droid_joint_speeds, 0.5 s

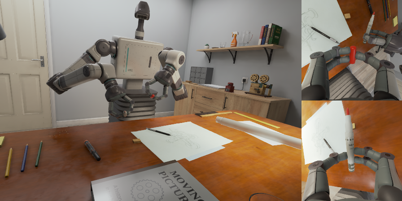R joints 13 48 -5 121 -127 72 -49, 537 -242 830, 51 29 -81, -12 -91 -40, 10, tips 0 -16 130, 12 11 130, -12 11 130. L joints 47 2 -43 111 46 -100 134, 530 -108 910, 7 -55 -83, -41 -78 48, 8, tips 0 15 130, 12 -10 130, -12 -10 131. Torso joints 191. Camera 1185 -468 1062, -86 46 -22, 46 88 7

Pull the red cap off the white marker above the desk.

[0.56, -0.13, -0.35, -0.45, -0.54, 0.24, -0.09, 1.00, 0.000, -0.002, 0.001, 0.000, 0.003, 0.001, 0.000, 0.002, 0.001, -0.13, 0.55, -0.28, 0.56, -0.23, -0.17, 0.20, 1.00, 0.000, 0.002, 0.000, 0.000, -0.004, 0.002, 0.000, -0.002, 0.001, -0.001]
